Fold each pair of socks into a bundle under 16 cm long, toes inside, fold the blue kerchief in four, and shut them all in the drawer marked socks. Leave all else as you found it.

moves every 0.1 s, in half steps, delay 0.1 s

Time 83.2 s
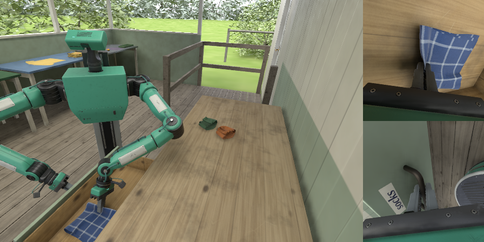C528 R371703434576564500437575521010e253613441 L407705410487592463470461413002e490623473

hold
hold
L500500500500500500527
hold
L499498502
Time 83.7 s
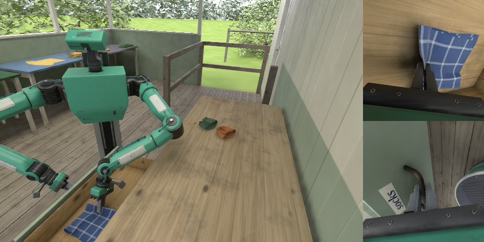C528 R371703434576564500437575521010e253613441 L406705409487592464470461413012e489623472

hold
L504480509
L509448519
L512416524505500497500e521446499
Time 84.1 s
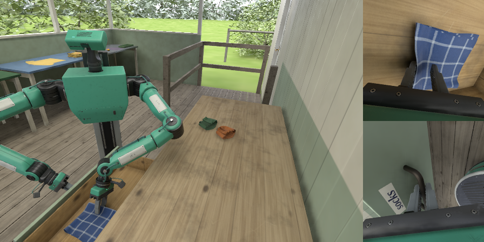C528 R371703434577564500437575521010e253613441 L406704410487592464470461413029e490622473

L513396522517500492500e513426491
L514384518528500489500e496418482
L516384517537500487500e490420483
Re501494498 L530386520537498487540e492428490
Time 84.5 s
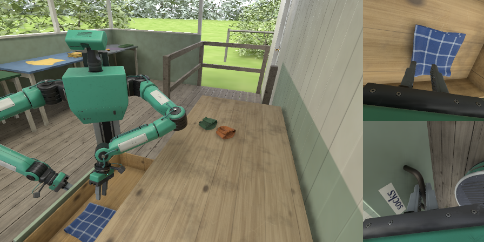C528 R371703434576564500437575521010e253613441 L409683414492596474468473409029e493608471

Re501494498 L547394531535496487540e507438504
L566410547527492491540e533448523
L582434557513486497540e565462551
L593454562504482499530e583478570
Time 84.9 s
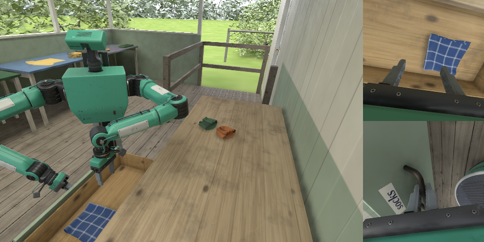C528 R371703434577564500437575521010e253613441 L419660421500600498471498404080e496593473

L598468566502482499500e580484578
L598476568500482500500e580488588
L599478570500482500500e576494595
L600478568500484500500e570492602
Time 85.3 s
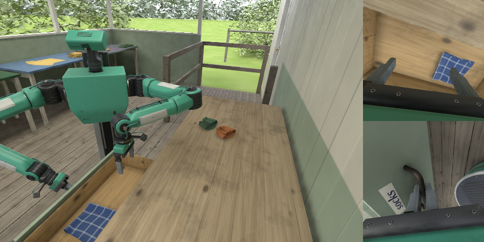C528 R371703434576564500437575521010e253613441 L440653435500600499484499401110e514589491

L598480566502484499500
L598480568502482499500
L597480570500482500500
L595482571500484500500
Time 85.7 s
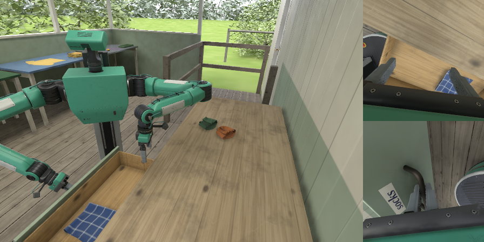C528 R371703434576564500437575521010e253613441 L462648450500600500497500400110e529588515

L594484573502482499500
L592488575502480499500e523508620
L591492576501480498500e514510624
L589496578500478500500e505516626
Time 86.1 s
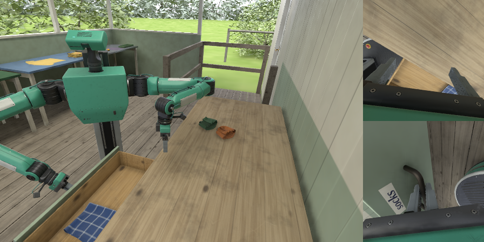C528 R371703434576565500437575521010e254613440 L483645466500600500510500401110e536590543

L588496582500478500500
L586496581501478498500
L586498581501478498500
L583498583501480498500
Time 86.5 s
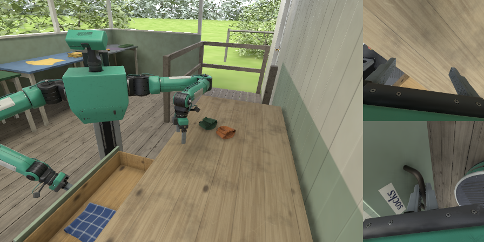C528 R371703434576565500437575521010e254612440 L503645484500600499527499404110e535595572

L580498586501478498500
L575496591502478501500e459528597
L569496597502480501500
L562496602501482498500
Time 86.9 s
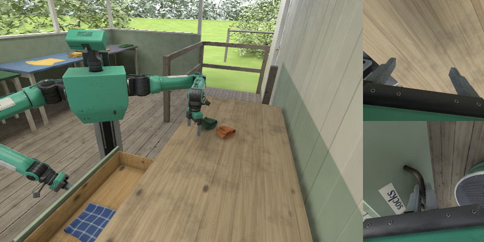C528 R371703434576565500437575521010e254612440 L521645503500600500542500409110e528600596

L552496605501482498500
L545496610501482498500e435526586
L542496613500482500500e429504584
L540496612500482500500e430488576
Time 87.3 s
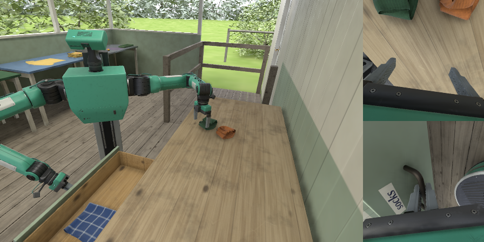C528 R371703434576565500437575521010e254612440 L533644527500600499555499416110e514606617

L540496612502482499500e432470569
L539496608502484499500e434474561
L538494606500484500500e440490546
L533494594500486500500
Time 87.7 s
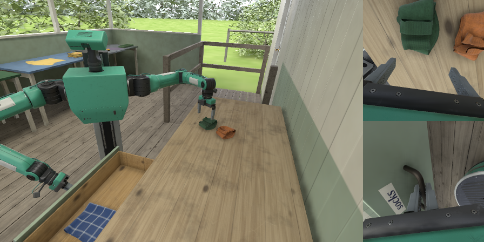C528 R371703434576565500437574521010e254613440 L542644552500600500565500424110e498601633

L527498578501488498500
L517498552501492498500
L506498522
L501498504
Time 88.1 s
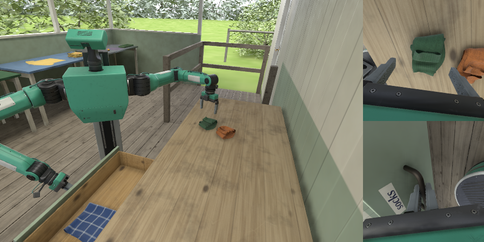C528 R371703434576565500437575521010e254612440 L548644569500600499572499431110e488601639

hold
hold
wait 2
L496498499
hold
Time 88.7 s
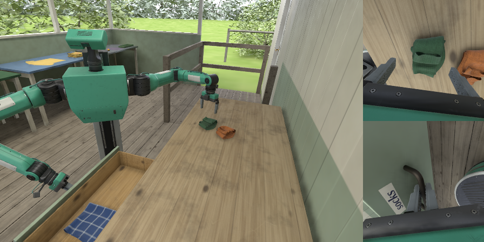C528 R371703434576565500437575521010e254612440 L549644569501600499572499431110e488601639

hold
hold
L497516489500488500500
L498538477502476501500e517506490
L499554473502474501500e520512487
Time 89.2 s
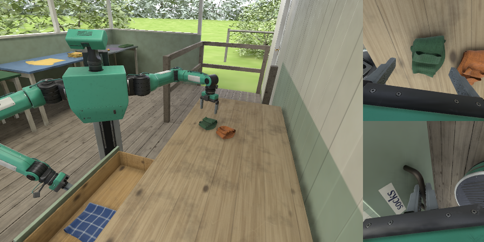C528 R371703434576565500437575521010e254612440 L548645568500600500575499433110e489601639

L498562477500478500500e516516488
L495566488498486499500
L497564497
L498552501500500500500
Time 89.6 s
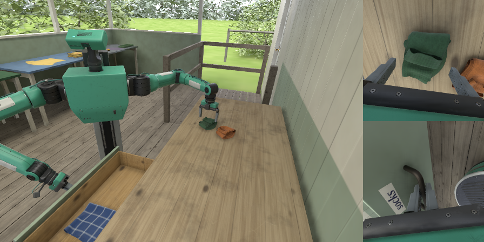C528 R371703434576565500437575521010e254612440 L549659563500600500584500446110e492603637

L498538501
L498520501
hold
hold
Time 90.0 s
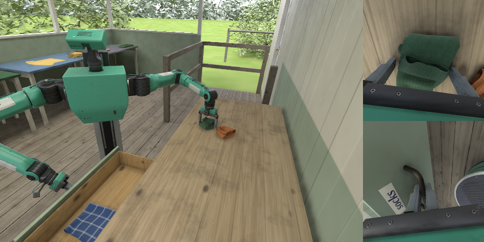C528 R371703434576565500437574521010e254612440 L548668563500600500584500446110e493604636

hold
L498498499498500499460
L499498498498500499460e501512498
L498498499500500500460e500508500
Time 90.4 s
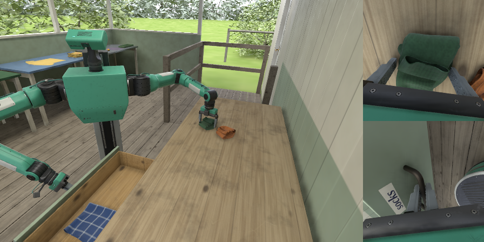C528 R371703434576565500437575521010e254612440 L548668563500600500584500446095e492604636

L499498502500500500490
L499498502500500500490
L498498501500500500490
L498498499500500500490
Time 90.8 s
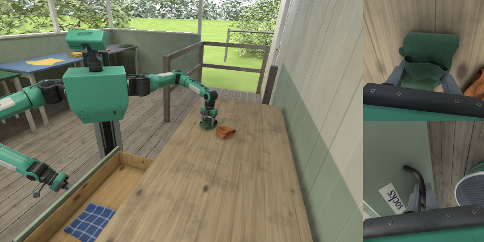C528 R371703434576565500437575521010e254613440 L549668563500600500584500446057e492605636

L498498499500500500490
L498498501500500500490
L498496501501500498490
L498496501501500498490
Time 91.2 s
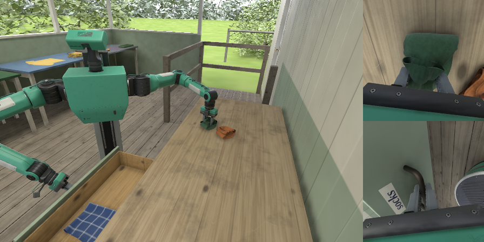C528 R371703434576565500437575521010e254613440 L549668563500600500584500446043e493605636

L498498501500500500490
L499498502500500500490
L499498502500500500490
L498492501498500499490
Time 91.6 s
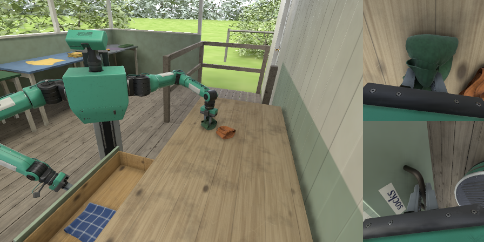C528 R371703434576565500437575521010e254613440 L549668563500600500584500446024e492605636

L498466501498500499490
L497438497500500500491e502492499
L492418483500500500491e510492494
L483412462500504500492e523492485
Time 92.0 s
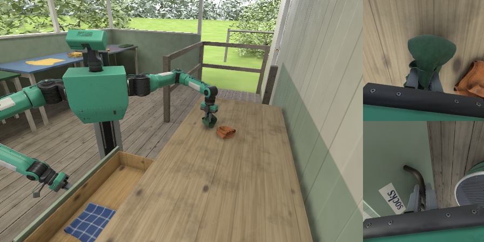C528 R371703434576565500437575521010e254613440 L548659562500600499584500446015e492604637

L471434432502516501492e543490470
L461462409500526500492e558488454
L455482397500528500500e565490445
L454492394499526502500e566496439
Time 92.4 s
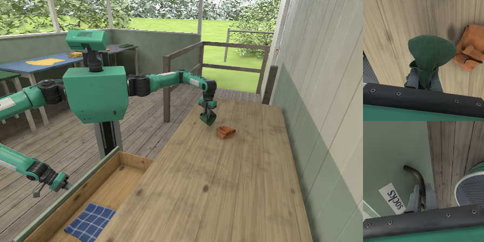C528 R371703434576565500437575521010e254613440 L542647545500600500576500436015e501602631

L454496394499524502500e569496430
L454496394498524499500e567492423
L450496395498526499500
L449494397498526499500
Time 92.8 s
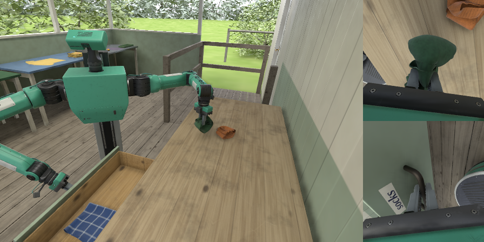C528 R371703434576565500437575521010e254613441 L532646521500600500563500423014e516600615

L444498402500526500500
L435500404500528500500
L427500410498530501500
L423502417498530501500
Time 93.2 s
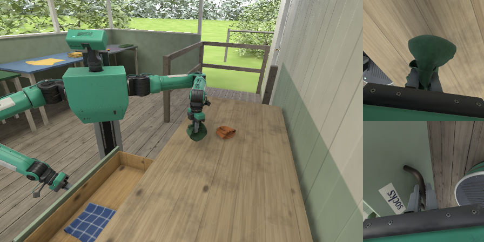C528 R371703434576565500437575521010e254613441 L519646499500600500546500411014e528597594

L418504422500530500500
L413504423500530500500
L413504425499530502500
Re501496498 L412504426498530501500e510492380
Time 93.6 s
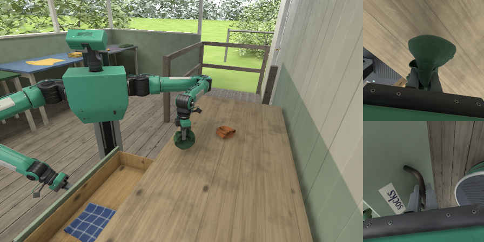C528 R371703434576565500437575521010e253613441 L501648481500600500526500403014e536596570

L410504428498530499500e502490376
L407504431500530500500e495494374
L403508436500528500500e485496374
L404510443498524501500e476500382
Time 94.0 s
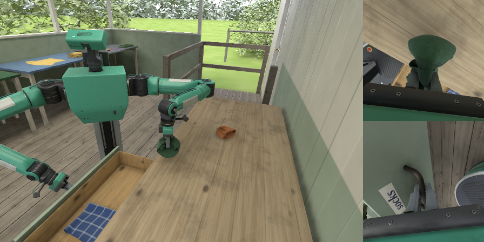C528 R371703434576565500437575521010e253613441 L481649465500600500504500400014e536594543

L398510448498520501500e469498384
L395510451500518500500
L396510455500516500500
L393512459499516502500
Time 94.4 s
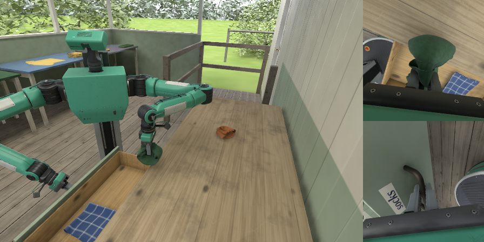C528 R371703434576565500437575521010e253613441 L458652453500600500490500401014e530594517

L393512459498518501500
L395514459498518501500e432504401
L395518459500518500500
L399528460500518500500
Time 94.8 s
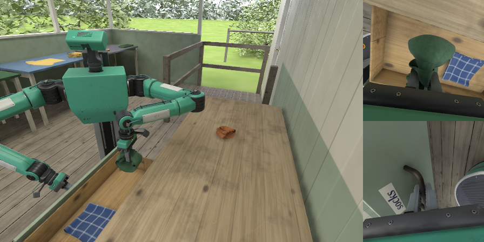C528 R371703434576565500437575521010e253613441 L435655443500600500477500403014e517595493

L410552465498516501500
L430576475498512501500
L457596484e460552471
L479608492e471554484
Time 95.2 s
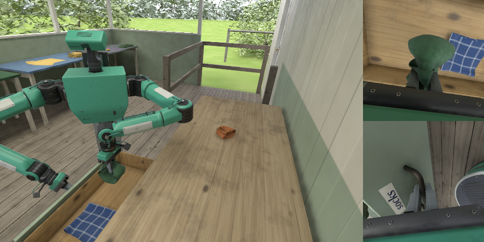C528 R371702434576564500437575521010e253613441 L417669436500600500468500405014e501602477

L494612498
L499610502
L499598502
L499582502500502500500e487544503
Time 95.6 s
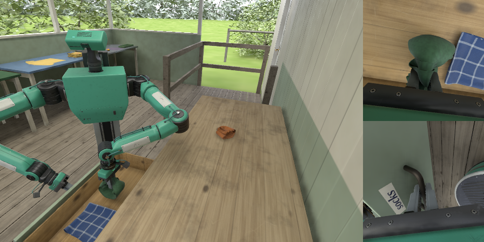C528 R371702434576564500437575521010e253613441 L415693435500600500468500405014e496615475

L501564502e489530501
L501546502
L501524502
hold
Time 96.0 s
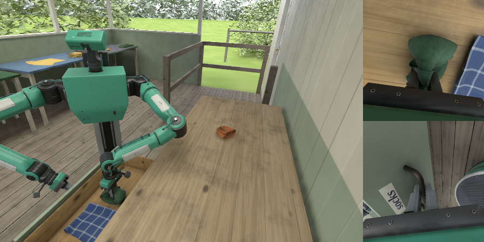C528 R371702434576564500437575521010e253613441 L415706435500600500468500405014e494623476

hold
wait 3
L499500502500502500540
L499500502500502500540
L499500502500500500540
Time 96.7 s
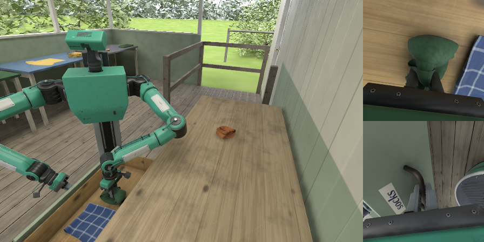C528 R371702434577564500437575521010e253613441 L415707435500600500467500405028e494624476

L500498500500500500540
L500498500500500500540
L499498502500500500522
hold
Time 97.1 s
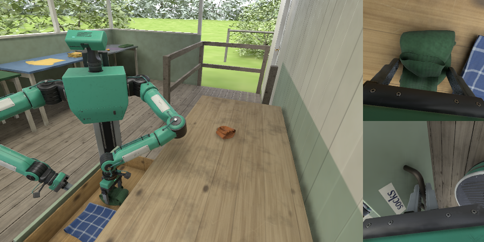C528 R371702434576564500437575521010e253613441 L415707435500600500468500405100e494624476

hold
L502480501
L502446501
L503414503e517454498
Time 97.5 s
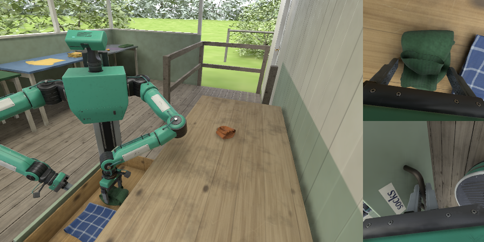C528 R371702434577564500437575521010e253613441 L415704435500600500467500405100e494623476

L507394504e521440499
L513386506e524438504
L517384507e527436509
L526390511500500500510
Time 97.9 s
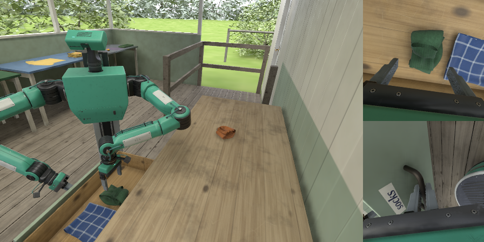C528 R371702434577564500437575521010e253613441 L417680436500600500467500405100e499611476

L543396518
L562410525500494500500
L580428532502484501500
L595444538502478499500e570466579
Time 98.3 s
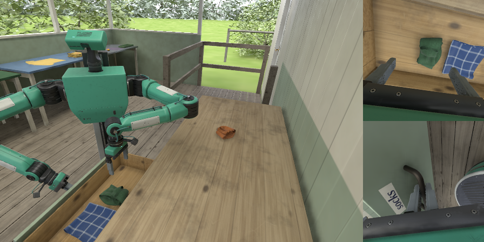C528 R371702434577564500437575521010e253613441 L428659440499600499471499404110e508599483

L603460542501478498500
L603470542500478500500
L604472543500478500500
L604474545501480498500
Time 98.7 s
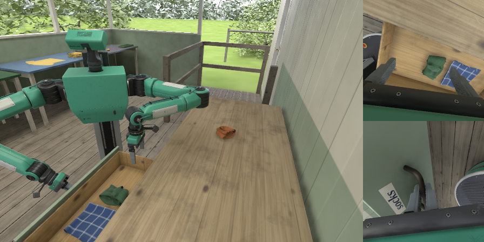C528 R371702434576564500437575521010e254613441 L451651449499600499488499401110e523594503

L603478549502480499500e545494608
L602480552502478501500e536490611
L599484556500478500500
L598488560501478498500
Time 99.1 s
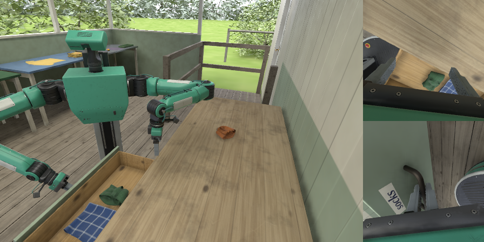C528 R371702434576565500437575521010e253613441 L474646460499600500504500400110e534592528

L597490564501478498500
L594494567501478498500
L591498568501478498500
L591500570500478500500
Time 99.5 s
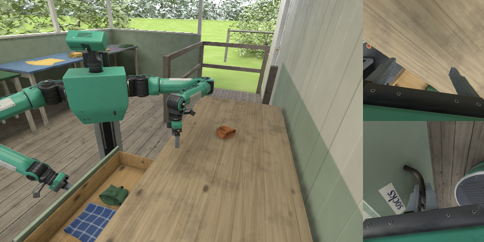C528 R371702434576565500437575521010e253613441 L495645475500600499521500402110e537594555

L592498573500478500500
L590496572502478499500
L589498570502480499500
L591498570501482498500
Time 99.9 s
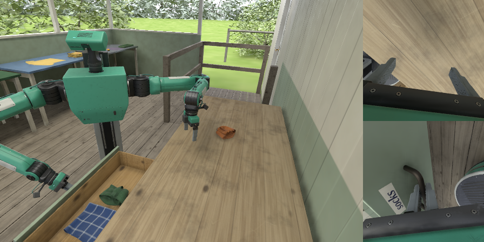C528 R371702434576565500437575521010e254613440 L516645490499600500537500407110e534597579

L588496574501484498500
L588496574501486498500
Re499500502 L588496574500486500500e471510561
L588496574500486500500e473510553
